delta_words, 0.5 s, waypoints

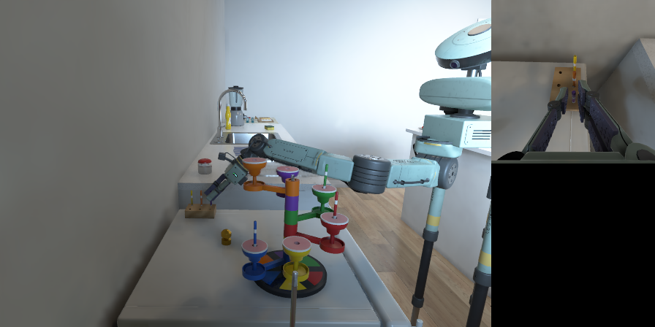R -118 373 1011, -71 71 -1, -1 0 100, 17. Base. Camera 1292, 0 25 97, 100 0 0

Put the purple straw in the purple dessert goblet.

R right 0 tipaway 0 close 17 B500500500
